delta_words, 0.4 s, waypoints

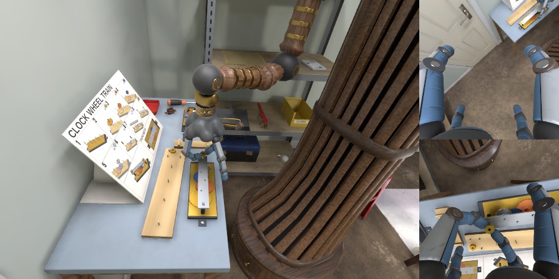R 7 507 556, 0 100 0, -79 0 -61, 18, tips 0 -19 162, 115 0 177, 0 19 162, -116 0 176. L 317 -7 -10, -51 86 -2, -8 -2 100, 195, tips 0 110 179, 110 0 179, 0 -110 179, -110 0 179. Camera 575, 4 61 79, 100 -6 0

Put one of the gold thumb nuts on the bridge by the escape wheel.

R right 1 down 9 close 15t500504498i500500500m500494497r500500500 L tipaway 0
